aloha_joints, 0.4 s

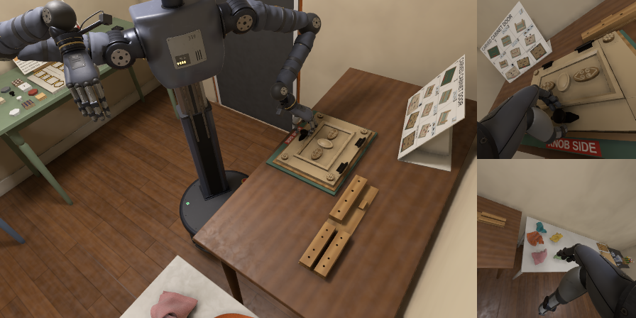R joints -4 110 43 126 102 -81 48, 401 -300 563, 0 0 -100, 100 0 0, 96, tips 15 -12 123, 21 106 124, 4 106 125, -13 107 122, -28 104 102. L joints -11 70 -47 126 -1 -81 123, 285 388 61, 0 1 -100, -58 -81 -1, 38, tips 16 -20 125, 24 -73 125, 6 -73 125, -9 -40 62, -21 -39 57. Torso joints 878. Base. Camera 1214 -179 1052, -67 18 -72, 37 92 -11
[-0.186, 1.226, -0.823, 2.196, -0.013, -1.416, 2.150, 0.39, 0.016, -0.020, 0.125, 0.024, -0.073, 0.125, 0.006, -0.073, 0.125, -0.009, -0.040, 0.062, -0.021, -0.039, 0.057, -0.078, 1.919, 0.745, 2.193, 1.778, -1.414, 0.840, 1.00, 0.015, -0.012, 0.123, 0.021, 0.106, 0.124, 0.004, 0.106, 0.125, -0.013, 0.107, 0.122, -0.028, 0.104, 0.102, 0.878, 0.000, 0.000, 0.000]

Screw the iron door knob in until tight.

[-0.188, 1.222, -0.825, 2.194, -0.023, -1.420, 2.153, 0.36, 0.015, -0.024, 0.124, 0.024, -0.072, 0.125, 0.007, -0.072, 0.125, -0.009, -0.040, 0.065, -0.021, -0.039, 0.059, -0.078, 1.918, 0.745, 2.193, 1.778, -1.414, 0.840, 1.00, 0.015, -0.012, 0.123, 0.021, 0.106, 0.124, 0.004, 0.106, 0.125, -0.013, 0.107, 0.122, -0.028, 0.104, 0.102, 0.878, 0.000, 0.000, 0.000]
